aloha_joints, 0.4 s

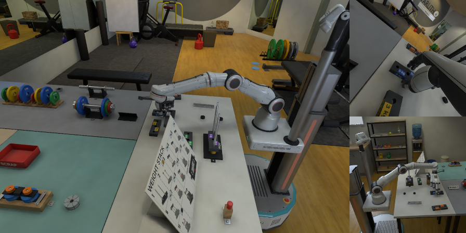R joints -18 55 47 -80 119 72, 752 56 27, -4 -11 -99, -6 -99 11, 65, tips 26 54 177, 30 140 178, 6 140 178, -14 53 84, -30 54 77. Torso joints 408. Base. Camera 580 1229 807, 6 -83 -56, -100 -9 3
[-0.307, 0.954, 0.826, -1.395, 2.077, 1.263, 0.47, 0.026, 0.054, 0.177, 0.030, 0.140, 0.178, 0.006, 0.140, 0.178, -0.014, 0.053, 0.084, -0.030, 0.054, 0.077, 0.408, 0.000, 0.000, 0.000]

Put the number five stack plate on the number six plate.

[-0.307, 0.958, 0.843, -1.379, 2.049, 1.293, 0.45, 0.025, 0.057, 0.175, 0.030, 0.140, 0.178, 0.006, 0.140, 0.178, -0.014, 0.053, 0.083, -0.029, 0.054, 0.078, 0.408, 0.000, 0.000, 0.000]
